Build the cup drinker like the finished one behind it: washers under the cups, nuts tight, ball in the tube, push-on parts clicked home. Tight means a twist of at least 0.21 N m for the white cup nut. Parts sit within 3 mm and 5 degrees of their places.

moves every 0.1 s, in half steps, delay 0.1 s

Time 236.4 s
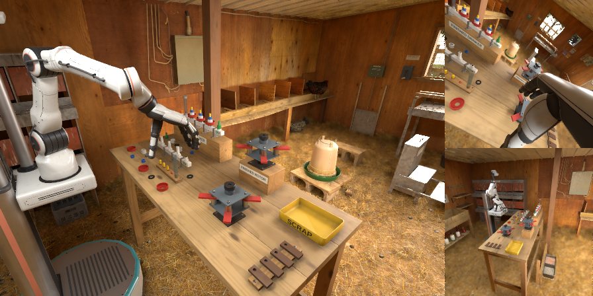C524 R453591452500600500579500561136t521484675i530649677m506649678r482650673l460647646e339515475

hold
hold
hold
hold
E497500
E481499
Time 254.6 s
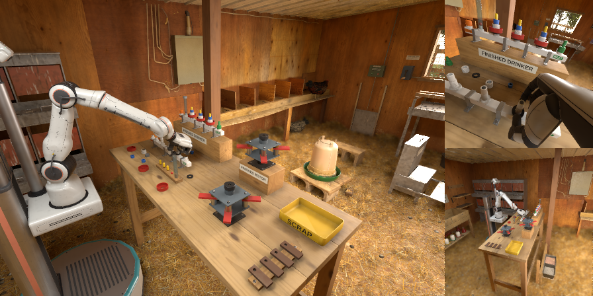C524 R436649560477593529578499563014t525541654i525589656m509563589r486560580l469559573e335549497

Rt500498500i500502500
Rt499497500i500503500
Rt499495500i499506500m500499504r500499502l500499502
Ri499506500m500499508r500496505l500498505
Rt499498500m500500508r500498508l500498504
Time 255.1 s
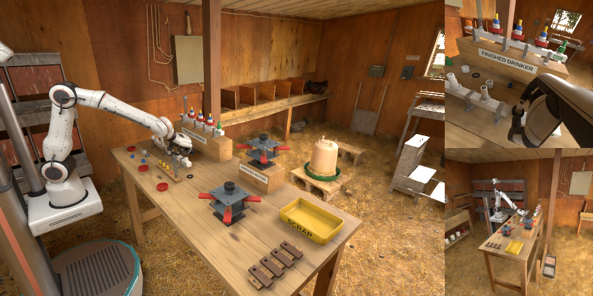C524 R436649560477593529578499563019t525538654i525593656m509563590r486560580l469559573e335549497

Rm500500509r500499505l501498507
Rm500499508r500500503l501499506
Rr500500503l501499506
Rm500500503r500500503l501500503
Rr500500503
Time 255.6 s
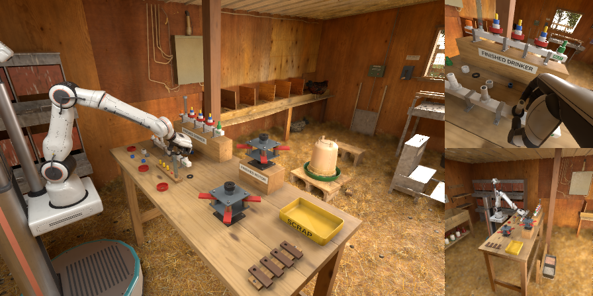C524 R436649560477593529578499563023t524535654i524597657m509561604r486557589l469556583e335549497

Rr500500503
Rr500500503
R498484499
R498460499
R497440500t499495502i499505502
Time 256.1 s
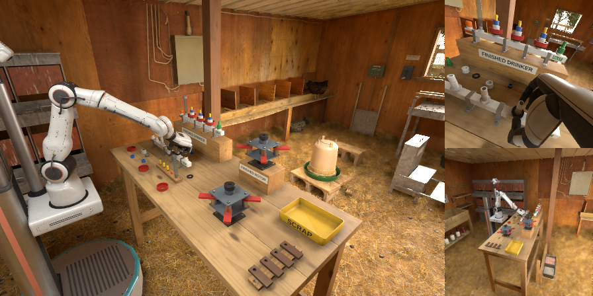C524 R436647560477593530578499563023t524535654i524597657m509562605r486557594l470556584e335549497

R498436503498502499500
R492446521498510499500
R484466550496522499500i500501500
R478482566494528498500
R478488566495530497500
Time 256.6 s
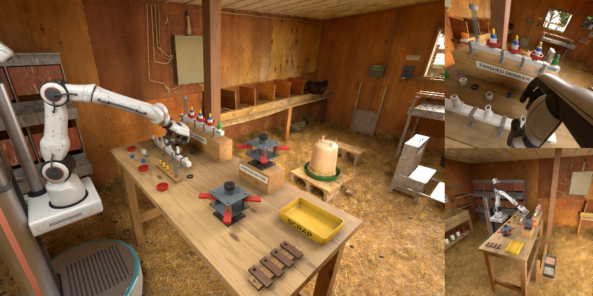C524 R434634568481594530584500554030t523530656i523602658m509562605r486557594l470556584e327546497

R481492558495528497500
R482494561495528497500
R481496558495526497500
R484498555497524498500
R484500555497524498500
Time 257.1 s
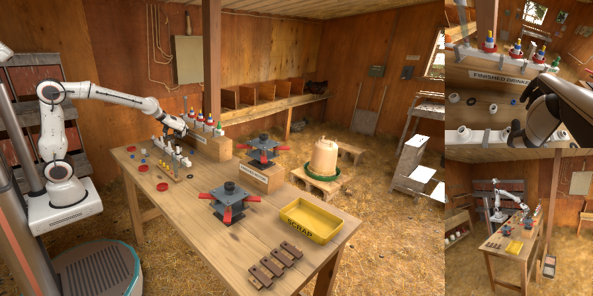C524 R430632584491595528595500530030t523530656i523602658m509562605r486557594l470556584e320545499

R483502556496526499500
R482504561496528499500
R482510563494528498500
R482514571493532500500
R481522579493538500500
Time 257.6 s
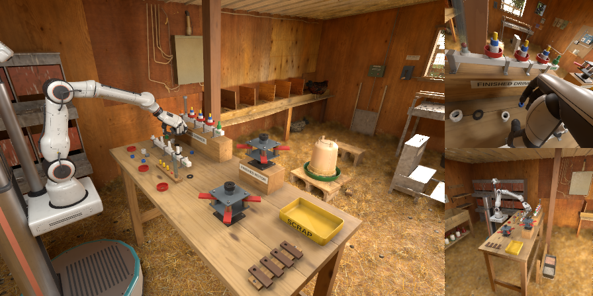C524 R425634601499597525600500504030t523530656i523602658m509562605r486557594l470556584e322546506

R478534587493540500500
R476550586493538500500
R480564577493534503500
R485574556496524502500
R490572535497516500500
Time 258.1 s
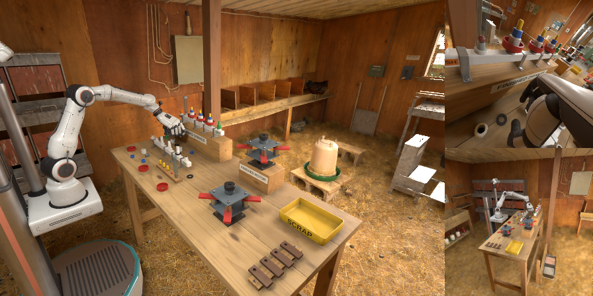C524 R421645621505598518596500472030t523530656i523602658m509562605r486557594l470556584e331556529

R494556515
R498536503502502501500
R500520497
R500510497500500500500
hold
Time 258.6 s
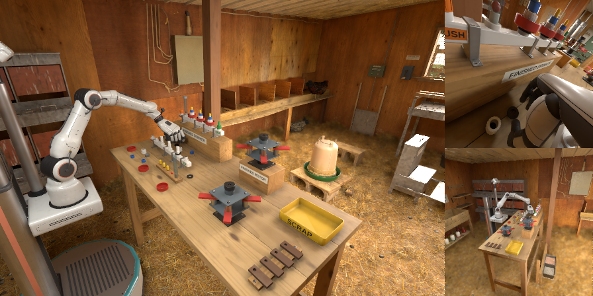C524 R419659627506598516593500464030t523530656i523602658m509562605r486557594l470556584e334562538

hold
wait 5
R502498497
hold
hold
hold
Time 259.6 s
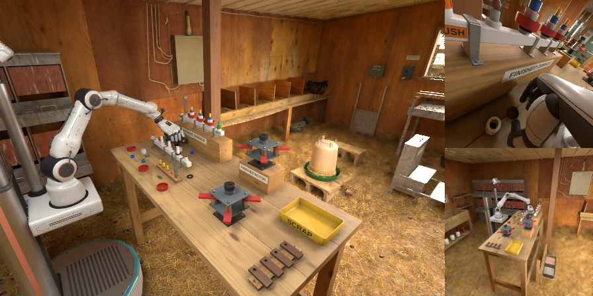C524 R420660626506599516593500464030t523530656i523602658m509562605r486557594l470556584e334563538

R505508503t500502500
R508520510t500503499i500498499m500500499r500500499l500500499
R505524506t501502498i501498498m500500501r499500500l500500501
R500518500t500501500i500499500m499500500l500499500
R500508497t500503500i500497500m500500497r500500497l500500498
Rt500500499i500499499m501500500r501500500l501500500
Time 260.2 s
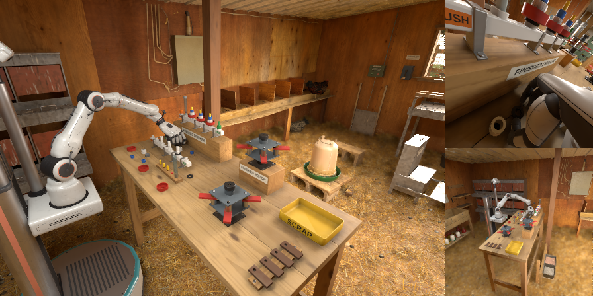C524 R421665628506599516593500464027t523533655i524600657m509562606r485557594l470556585e336565541

Rt500499500i500500499m500500501r500500501
Rt501505498i501495498m500500498r500501499l500500499
Rt501504500i500498500m500500501r500500501l500500501
Rt501506500i500495501l500500501
Ri501496501m500500502
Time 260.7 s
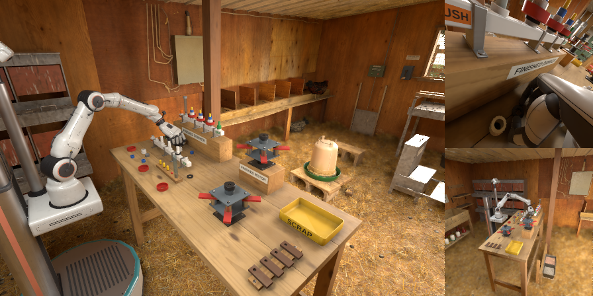C524 R421665628506599516593500464020t524538654i524596656m509562604r486557593l470555584e336565541

Ri501495500
Rt501502500i501494500
Rt500502500i500495500
Rt500498499i500499499
Rt500501498i500498498m500500498r500500498l500500499
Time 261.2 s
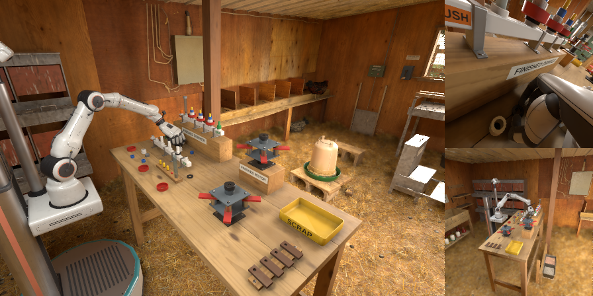C524 R421665628506599516593500464014t524540655i525590657m509562605r486557594l470556585e336565541

Rt500502498i500498498m500499495r500500496l501500496
Rt500505499i500495499r500500496
Rt500503500i500497500m500500495r500500496l501501496
Rt500502500i500498500m500500495r500500496l500501496
Rm500501497r500501497
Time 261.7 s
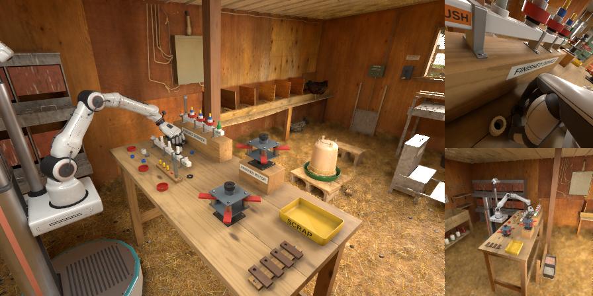C524 R421665628506599516593500464013t524540654i525589656m509561599r486557589l470556580e336565541

Rm500501498r499502498l500501498
R500494497
R500486497
R500476497t500503499i500497499l501500501
R497468493500496500500
R493460485500488500500
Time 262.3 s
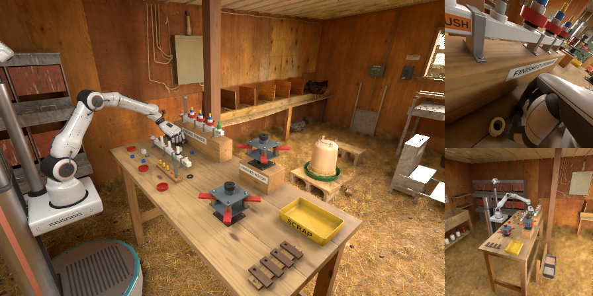C524 R421662628506598516593500464014t524540654i525589657m509562596r486558586l470558577e335564540

R487452476502480501500
R481442465502468501500
R476432454500456500500
R472428446500448500500t501504499i501496498m500500499r500500498l500500499
R470428442500444500500m500500498r500501497l500500498
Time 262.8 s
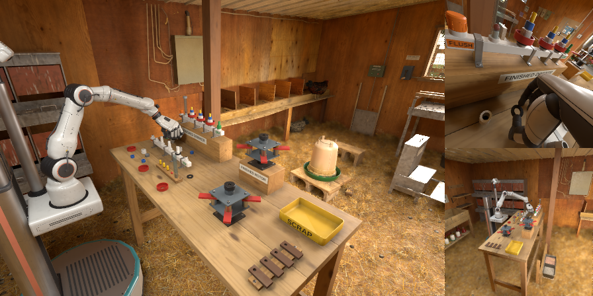C524 R416649621502599517599500489014t524540654i525589657m509562596r486559586l470558578e329554525

R470434445502448501500t501505499i501495498m500501497r500501497l500501497
R473442452502452501500t500506498m500501497r500501497l500501497
R475448456499456502500m500501497r500501497
R478452458499458502500m500501497r500501497l500501498
R477454460500458503500r500502498
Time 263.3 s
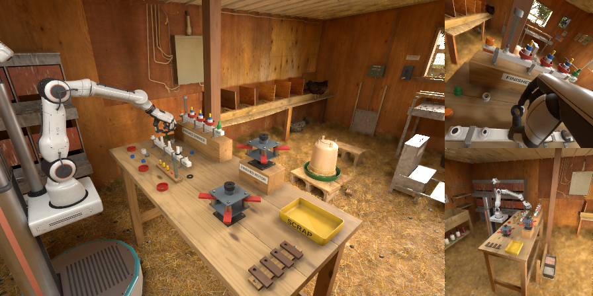C524 R409633609495599517595499532014t525541655i525589656m509563592r486559582l469559574e318545503

R481462465500464503500
R484474474500474503500
R490486483500482503500
R494494491500490503500
R497498493t500505498
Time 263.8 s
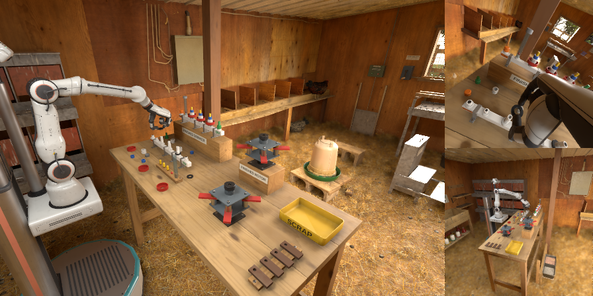C524 R403624599490599514579499562015t524541655i525589657m509564590r486561580l468559573e313544496

Rt500504499i500496499r499500500
Rt500503499i500497499m500499502r500499502l501499502
Rm500499504r500498504l501498503
Rm500499505l501498503
Rr500499503l501499502
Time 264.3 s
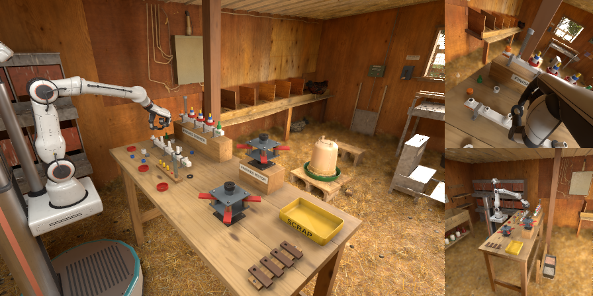C524 R403624599489598514578500563014t524540655i525589657m509563592r486560582l469558575e313544496

hold
hold
R499506502506498492500
R497516505510498485500
R495536504512500486500m500499501r500500501l501500501
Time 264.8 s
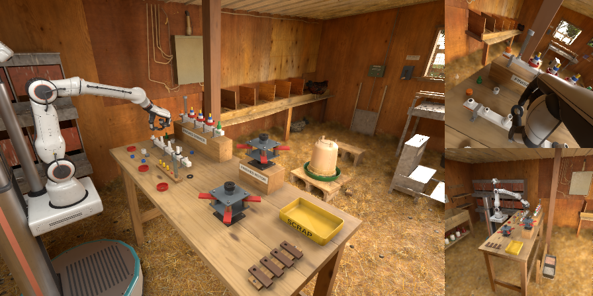C524 R403625599493598516577495563014t524540655i525589657m509563595r486559585l469557577e312544495

R496550502509502491500
R498548499t500504498i501496498m500500499r500500499l501500500
R500534497501500498500m500501498r500500498l500501498
R500522497t500503499i500497499
R501512498m500500501l501500500
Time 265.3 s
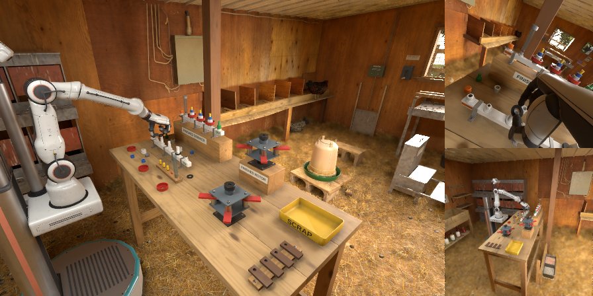C524 R403635600498598521577488563014t524540655i525589657m509563595r486559585l470557577e311544495

R503508500r500500501l501499501
R505504503
R505502503497500505500
R502502501490500510500
R501502498489500512500
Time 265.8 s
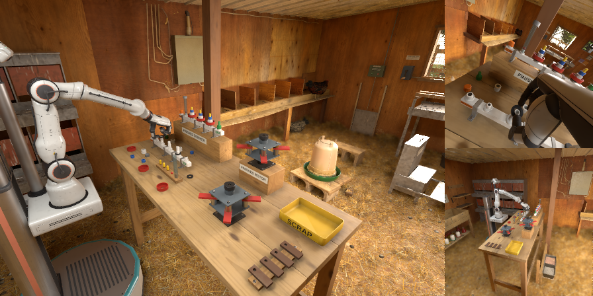C524 R404638601497598520577490563014t524540655i525588657m509563596r486559585l470557577e313544496

R500502497492500511500
R500500497495500507500
hold
hold
hold
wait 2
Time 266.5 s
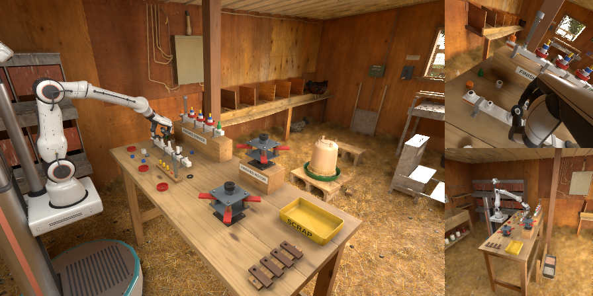C524 R403638601489599513578500563014t524540655i525588657m509563596r486559585l470557577e316545499

R498500499
hold
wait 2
R498518499
R498536499
R500540500
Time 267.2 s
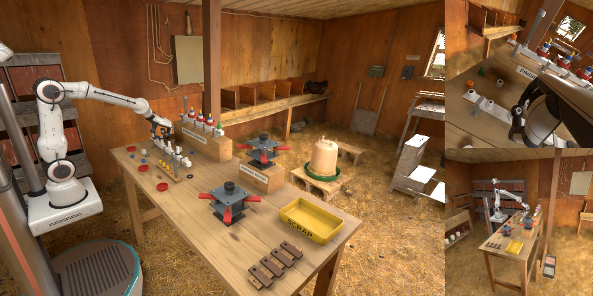C524 R403642601489599513578500563014t524540655i525588657m509563596r486559585l470557577e317545500

R500532500
R498526499
R498516499
R500506497
hold
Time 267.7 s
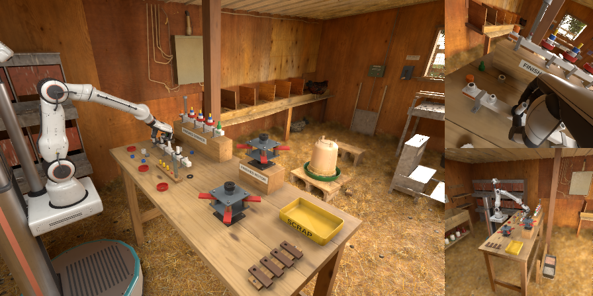C524 R403649601489598513577500563014t524540655i525588657m509563596r486559585l470557577e319545502

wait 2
Rt500502499i500499499
Rt499500500i500499500
Rt500499500i500501500
Rt500498500i500502500
Rt500497500i500503500
Rt500496500i500505500m500500501r500500501l500500501
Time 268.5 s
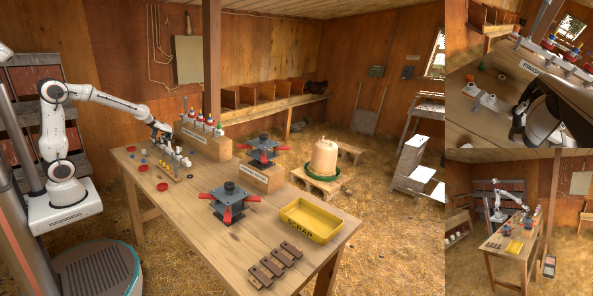C524 R403649601489599513578500563015t524539655i525589657m509563596r486559585l470557577e319545502

Rt500495500i499507500m500499505r500500503l500499502
Rt500498500m500499507r499500504l500499505
Rm500500507r499500504l501499506
Rt500501500l501499503
Rm500500502r500500503l501500502
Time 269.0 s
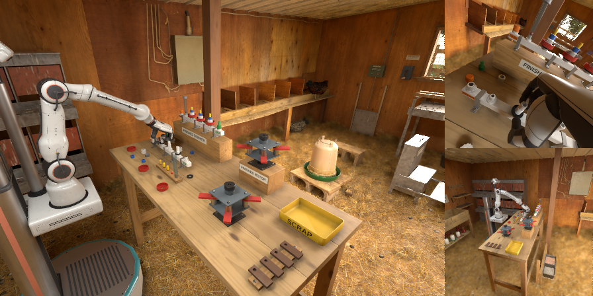C524 R403649601489599513578500563023t524535655i524597657m509562603r486559589l469556582e319545502

Rr500499502
Rm500500501r500499502l500500501
Rl500500501
Rr500499501
R498484499
R498456499
R501436496t499495502i499505501
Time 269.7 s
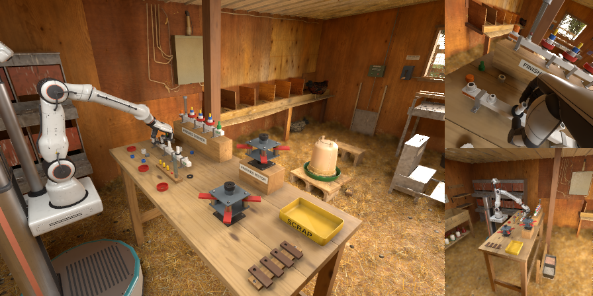C524 R403649601489598513578500563023t524535655i524598657m509562605r486557593l469555585e319545502

R503434492500502500500
R513444478498510499500
R529456452495520497500t500499500
R540470433491528496500
R547474423489532495500
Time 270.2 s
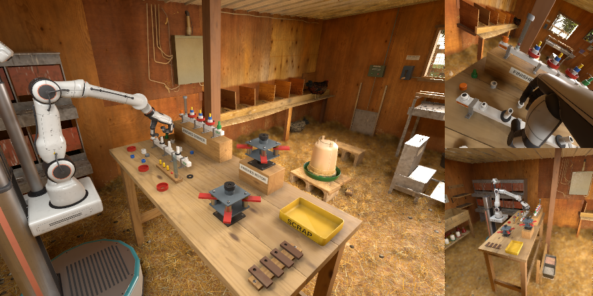C524 R407633595492599513583500556030t523531656i523602658m509562605r486557593l470555585e314544497

R551476421489534495500
R552480419489536495500
R552484419486536495500
R553486417485536497500
R552490419485534497500
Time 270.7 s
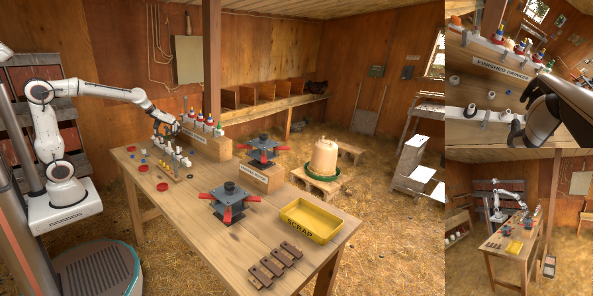C524 R419628576498600507595500530030t523531656i523602658m509562605r486557593l470555585e311544494

R551494421487534498500
R553500417487536498500
R556506417486536500500
R553510420486536500500
R553518420486536500500
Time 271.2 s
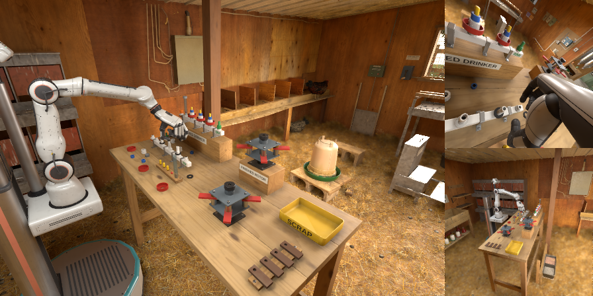C524 R434626553500600497600500497030t523531656i523602658m509562605r486557593l470555585e316545496

R552528419486534502500
R553540420486534502500
R551554424486532502500
R545572432488530504500
R535584446490524503500
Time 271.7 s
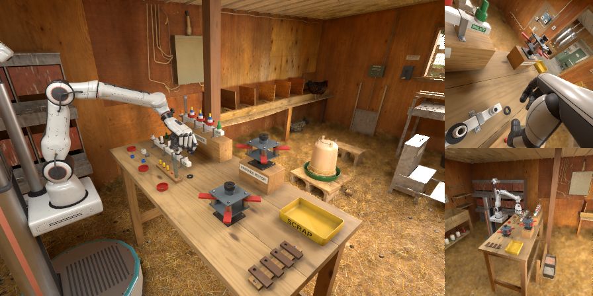C524 R449634529494599486592501462030t523531656i523602658m509562605r486557593l470555585e330547502

R525594461492516501500
R514584476496510499500
R505562486
R499542494
R498526499498500499500
